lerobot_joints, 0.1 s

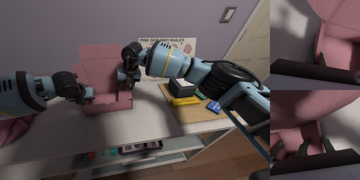R joints 128 15 -85 73 -93 84 -121, 633 -32 74, 18 15 -97, 0 -99 -15, 47. L joints 127 40 -96 102 65 -73 68, 625 185 22, 48 0 -88, 0 -100 1, 9. Torso joints 284. Base. Head -9 40. Camera 232 -14 394, 76 -12 -64, -16 -99 0
{"right_j1.pos": 127.7, "right_j2.pos": 14.6, "right_j3.pos": -84.6, "right_j4.pos": 72.8, "right_j5.pos": -93.1, "right_j6.pos": 83.9, "right_j7.pos": -120.9, "right_grip.pos": 43, "left_j1.pos": 127.2, "left_j2.pos": 40.0, "left_j3.pos": -96.0, "left_j4.pos": 102.4, "left_j5.pos": 64.7, "left_j6.pos": -72.8, "left_j7.pos": 67.7, "left_grip.pos": 8, "t1.pos": 283.8, "forward.pos": 0.0, "left.pos": 0.0, "turn_left.pos": 0.0, "pan.pos": -9.3, "tilt.pos": 40.1}

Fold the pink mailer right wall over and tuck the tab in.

{"right_j1.pos": 127.7, "right_j2.pos": 12.0, "right_j3.pos": -87.5, "right_j4.pos": 70.5, "right_j5.pos": -95.3, "right_j6.pos": 85.8, "right_j7.pos": -121.1, "right_grip.pos": 38, "left_j1.pos": 125.8, "left_j2.pos": 40.0, "left_j3.pos": -96.7, "left_j4.pos": 102.1, "left_j5.pos": 63.3, "left_j6.pos": -71.0, "left_j7.pos": 68.0, "left_grip.pos": 7, "t1.pos": 283.2, "forward.pos": 0.0, "left.pos": 0.1, "turn_left.pos": 0.0, "pan.pos": -9.1, "tilt.pos": 40.1}
